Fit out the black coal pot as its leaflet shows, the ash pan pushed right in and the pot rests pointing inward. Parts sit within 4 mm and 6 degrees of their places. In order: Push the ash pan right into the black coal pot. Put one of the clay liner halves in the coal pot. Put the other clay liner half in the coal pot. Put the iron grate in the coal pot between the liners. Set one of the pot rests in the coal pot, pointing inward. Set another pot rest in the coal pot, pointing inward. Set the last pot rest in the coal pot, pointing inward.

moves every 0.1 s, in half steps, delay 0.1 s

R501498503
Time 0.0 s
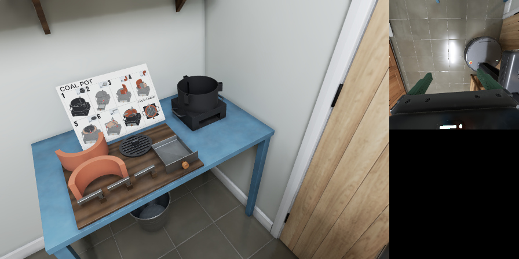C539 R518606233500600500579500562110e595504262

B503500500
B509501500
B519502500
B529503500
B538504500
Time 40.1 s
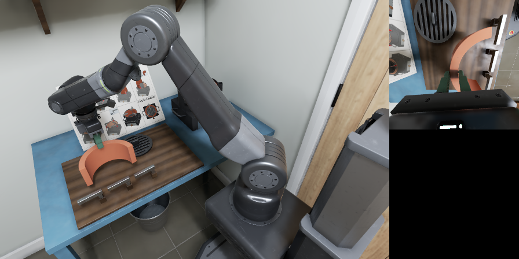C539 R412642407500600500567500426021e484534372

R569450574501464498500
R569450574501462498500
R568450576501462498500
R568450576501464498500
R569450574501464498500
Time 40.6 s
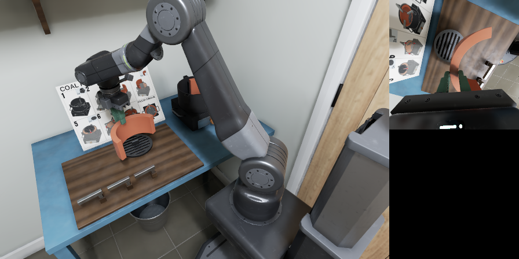C539 R429630427501600502589500454021e496528379

R569450574501464498500
R569450574501464498500
R567450575501464498500
R567450575501462498500
R568452576501462498500
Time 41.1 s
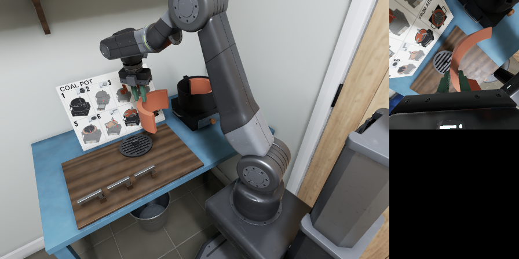C539 R447618447501600502599500487021e507524384

R569454574500464500500
R568460576500464500500
R568468576503464499500
R568478576503464499500
R570482577503464499500
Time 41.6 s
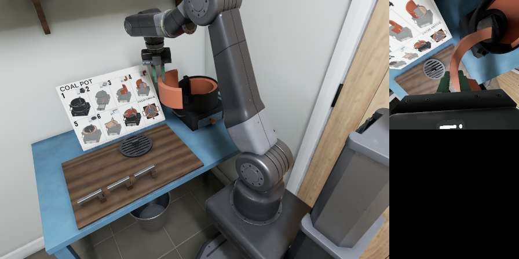C539 R465609468499600503597500522021e514524392

R568484576503464499500
R566486571503464499500
R557492560501470498500
R544498547501478498500
R525506527503488499500
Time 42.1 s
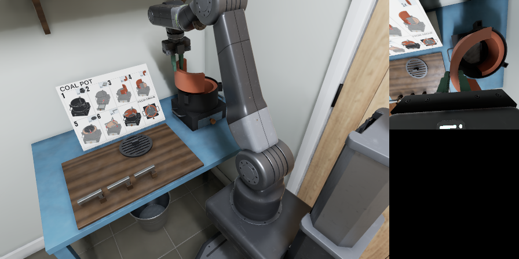C539 R481607486498600503587500550021e517527400

R510510507
R501506498
R499500497501500498500
hold
hold
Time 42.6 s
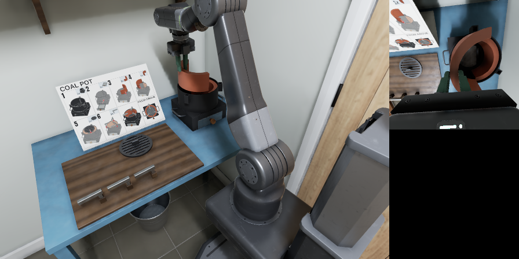C539 R484610490498600503584499555021e517529403

hold
hold
R501494496
hold
R499494496
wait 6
R503500499
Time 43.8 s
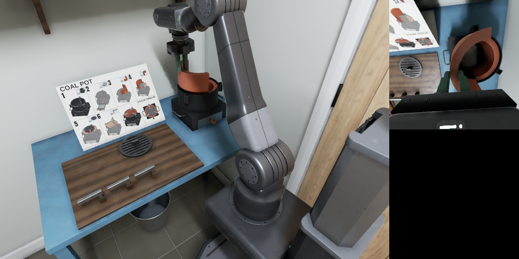C539 R484610489498600503584500555021e517528403

R503508499
R503510499
R501506496
R501504496
R501506496
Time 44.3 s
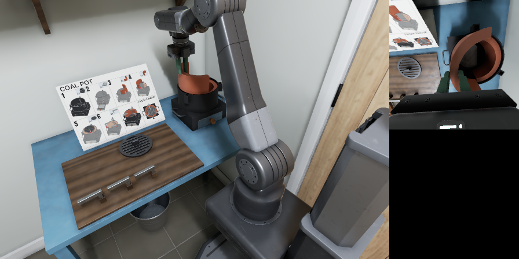C539 R484614489498600504584500555021e517529404

R499510496501500498500
R497512497499500496500
R494516498497500495500
R494522500497500497500
R498534499
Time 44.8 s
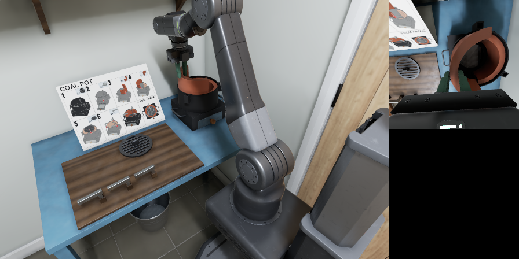C539 R483619489500600501584499555021e515531406

R501544498
R501550498501500498500
R501548498
R501536498
R501520496
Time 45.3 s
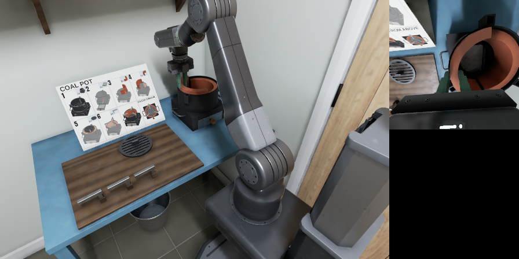C539 R483633489501600501584499555021e512534410

R501506496
R501498498
hold
hold
R501496498500500500510
R501498498500500500509
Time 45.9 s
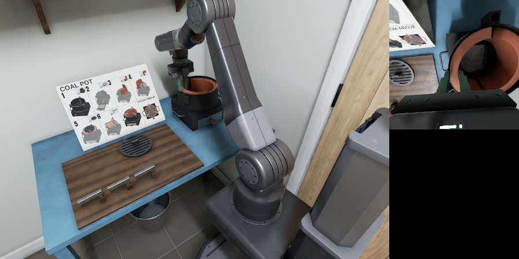C539 R483635489501600501584499555021e512535411

R501496498
hold
hold
hold
hold
hold
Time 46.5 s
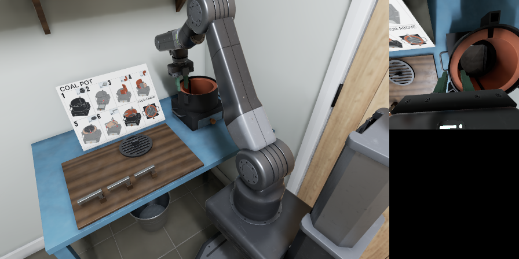C539 R483634489501600501584499555030e512535411

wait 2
R501478496500498500500
R496460492500494500500
R480466477500482500500
R464490461500470500500
R454508454500462500500
